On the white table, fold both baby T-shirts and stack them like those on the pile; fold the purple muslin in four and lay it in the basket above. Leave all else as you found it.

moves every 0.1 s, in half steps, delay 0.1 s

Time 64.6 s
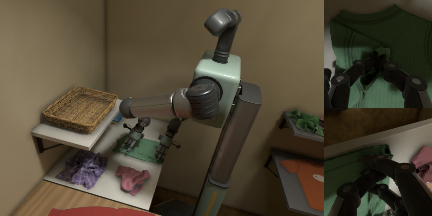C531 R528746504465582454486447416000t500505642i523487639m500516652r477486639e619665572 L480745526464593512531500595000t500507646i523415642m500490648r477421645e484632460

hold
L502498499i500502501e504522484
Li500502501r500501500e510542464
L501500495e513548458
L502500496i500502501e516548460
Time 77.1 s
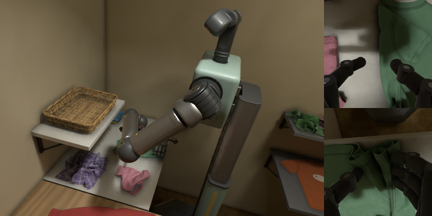C531 R530746517493600500477499403041t500469645i523528647m500528646r477528646e612675552 L483729503478596519525486596036t500528645i523397629m500474646r477399631e489653415

R501500495t500505500i500495500m500495500r500495500
R501500495t500505500i500495500m500495500r500495500
R500500493t500505500i500495500m500495500r500495500
R500500493t500505500i500495500m500495500r500495500
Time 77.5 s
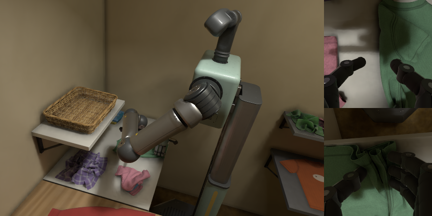C531 R529746516493600500477499403029t500475645i523522647m500522646r477522646e611675553 L483729503478596519525486596036t500528645i523397629m500474646r477399631e489653415

R501500495t500505500i500495500m500495500r500495500
R500500496t500505500i500495500m500495500r500495500
R500500496t500505500i500495500m500495500r500495500
R501500495t500505500i500495500m500495500r500495500
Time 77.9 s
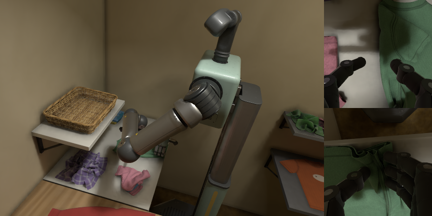C531 R529746515493600500477499403018t500480645i523516647m500517646r477516646e610675553 L483729503478596519525486596036t500528645i523397629m500474646r477399631e489653415

R501502495t500505500i500495500m500495500r500495500
R500502493t500505500i500495500m500495500r500495500
R500500493t500505500i500495500m500495500r500495500
R501500495t500506500i500495500m500495500r500495500
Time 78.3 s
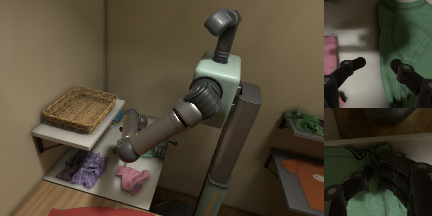C531 R529747514493600500477499403008t500485645i523511647m500511647r477511647e609675553 L483729503478596519525486596036t500528645i523397629m500474646r477399631e489653415

Rt500506500i500494500m500495500r500495500
Rt500506500i500494500m500495500r500495500
Rt500506500i500494500m500494500r500495500
Rt500506499m500493499r500495500
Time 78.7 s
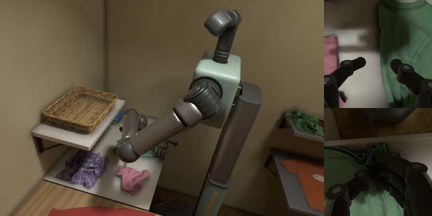C531 R529747513493600500477499403000t500490646i523505647m500507647r477505647e609675553 L483729503478596519525486596036t500528645i523397629m500474646r477399631e489653415

Ri500498499m500495499r500499500
Rt500507497i500496498m500494497r500498499
Rt500510495i500495497m500493496r500496498
Rt500512495i500494498m500491496r500495498
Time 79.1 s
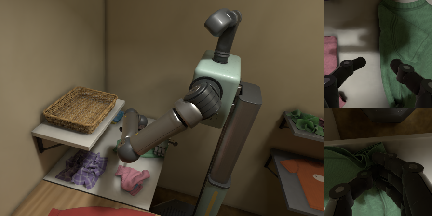C531 R529747513493600500477499403000t500494646i523501646m500506648r477501646e609675553 L483729503478596519525486596036t500528645i523397629m500474646r477399631e489653415

Rt500511495
hold
hold
hold
R501490495498500504500
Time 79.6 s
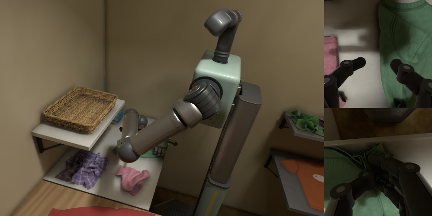C531 R529747513493600500477499403000t500496645i523496645m500508649r477497645e609675553 L483729503478596519525486596036t500528645i523397629m500474646r477399631e489653415

R501480490495500507500
R503476489493500508500
R503476489493500508500
R503476489493500508500
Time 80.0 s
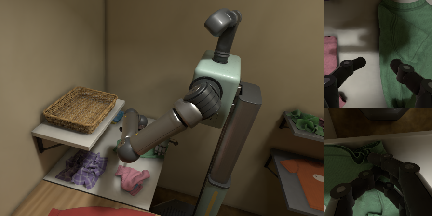C531 R529744512489599497477495403000t500496645i523495645m500508649r477497645e611674555 L483729503478596519525486596036t500528645i523397629m500474646r477399631e489653415

R503478489493500508500
R502486492
hold
Rt500498500i500509502m500496498r500507502
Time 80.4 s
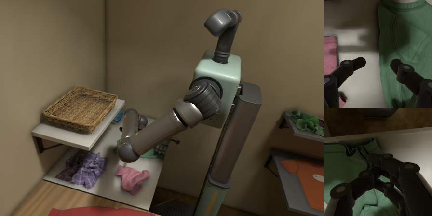C531 R529739510484598493477490403000t500496645i523495645m500508649r477497645e613673558 L483729503478596519525486596036t500528645i523397629m500474646r477399631e489653415

hold
hold
Rt500501500i500503501
R503500501t500503499m500495498
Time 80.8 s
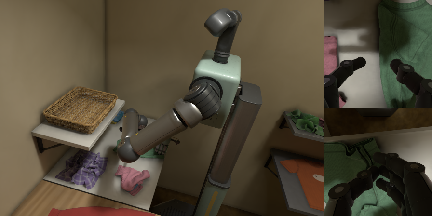C531 R529739510484598493477490403000t500493645i523503646m500508648r477503646e613673557 L483729503478596519525486596036t500528645i523397629m500474646r477399631e489653415

R501502502i500499500
Rt500502499
Ri500500499m500496498
R502498499
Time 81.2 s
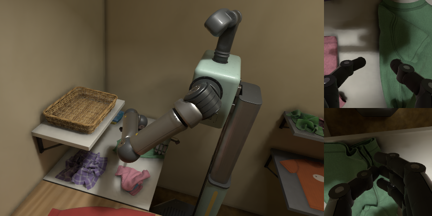C531 R529740510484598493477490403000t500494645i523503646m500508648r477504647e613673558 L483729503478596519525486596036t500528645i523397629m500474646r477399631e489653415

hold
Rt500503499i500500501m500495498r500499499
Ri500499500
Ri500499500
Rt500502499
hold
Rm500496498
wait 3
R502512499505494493500
R499524498509488483500
R498526497509486479500
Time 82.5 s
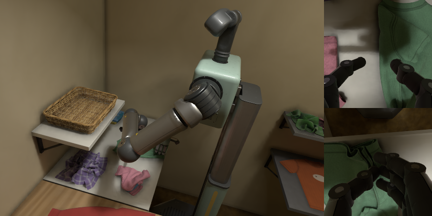C531 R529741510488599495480493402000t500494645i523503646m500508648r477503646e613674555 L483729503478596519525487596036t500528645i523397629m500474646r477399631e489653415

R498524497510488481500
R501514497507492489500
Rt500505498i500495499m500492498r500496500
Rt500509496i500493498m500490497r500495499
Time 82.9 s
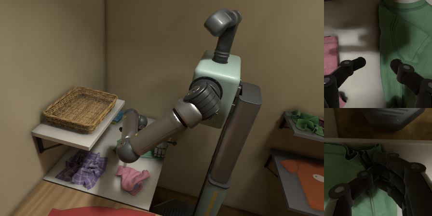C531 R529746510500600500487500401000t500494645i523503646m500508648r477502646e608677542 L483729502478596519525486596036t500528645i523397629m500474646r477399631e489653415

Rt500510495i500493498m500489496r500494498
Rt500510496
hold
R500502500t500509496
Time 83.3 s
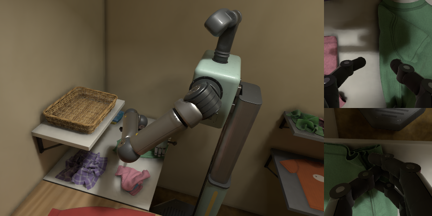C531 R529746510499600500487500401000t500496644i523496644m500508649r477497644e608677542 L483729503478596519525486596036t500528645i523397629m500474646r477399631e489653415

R500506500
R501508502
R501508502
R502510499499500498500
